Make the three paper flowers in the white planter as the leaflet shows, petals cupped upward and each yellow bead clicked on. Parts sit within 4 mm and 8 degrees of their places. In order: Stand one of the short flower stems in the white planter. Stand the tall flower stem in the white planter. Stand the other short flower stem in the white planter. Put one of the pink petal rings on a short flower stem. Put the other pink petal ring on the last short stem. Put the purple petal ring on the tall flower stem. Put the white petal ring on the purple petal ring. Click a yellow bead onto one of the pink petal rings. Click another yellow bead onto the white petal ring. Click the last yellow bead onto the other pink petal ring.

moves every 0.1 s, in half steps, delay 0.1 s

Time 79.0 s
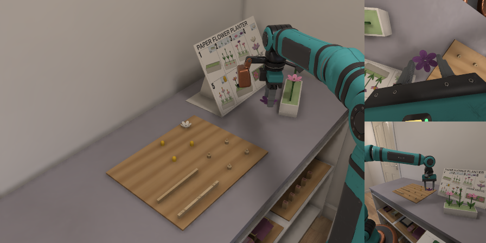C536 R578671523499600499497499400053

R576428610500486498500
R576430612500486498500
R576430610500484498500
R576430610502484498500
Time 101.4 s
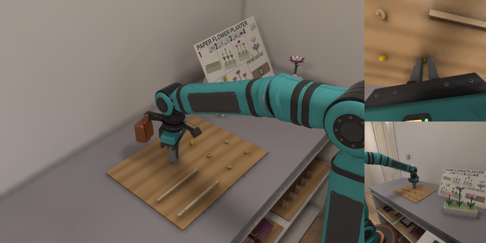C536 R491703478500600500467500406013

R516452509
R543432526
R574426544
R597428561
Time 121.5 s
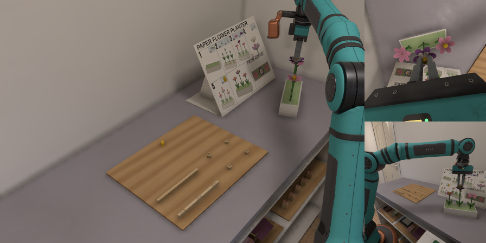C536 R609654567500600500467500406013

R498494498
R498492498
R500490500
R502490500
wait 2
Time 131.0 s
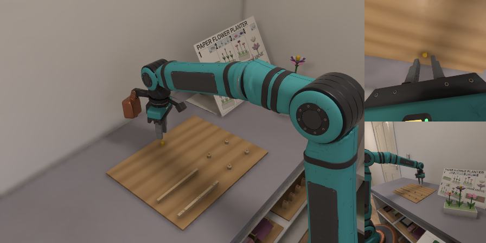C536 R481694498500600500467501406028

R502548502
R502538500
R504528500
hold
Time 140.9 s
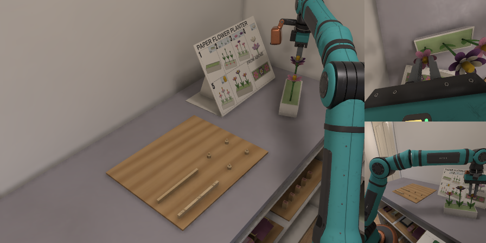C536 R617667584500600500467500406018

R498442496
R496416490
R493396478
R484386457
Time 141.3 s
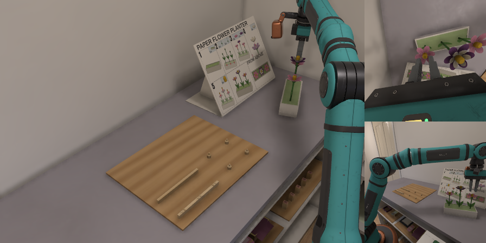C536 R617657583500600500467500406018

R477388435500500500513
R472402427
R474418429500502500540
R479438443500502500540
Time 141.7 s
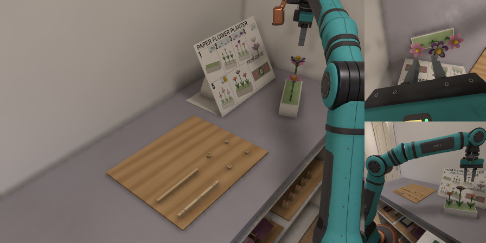C536 R614641574500600500467500406052

R484454457500500500528
R488468469
R491478478
hold
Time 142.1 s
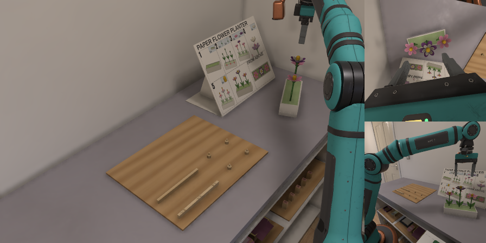C536 R612636568500600500467500406080

hold
hold
hold
hold
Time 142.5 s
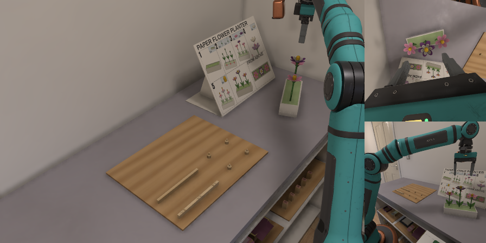C536 R611635568500600500467500406080

hold
hold
hold
hold
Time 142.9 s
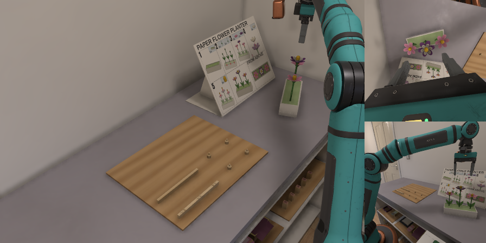C536 R611635568500600500467500406080

hold
hold
hold
hold
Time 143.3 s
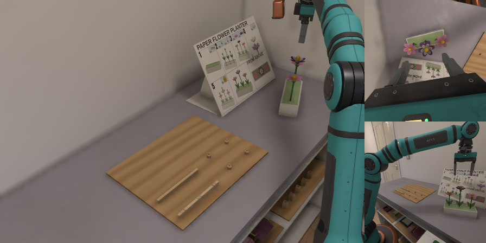C536 R611635568500600500467500406080

done
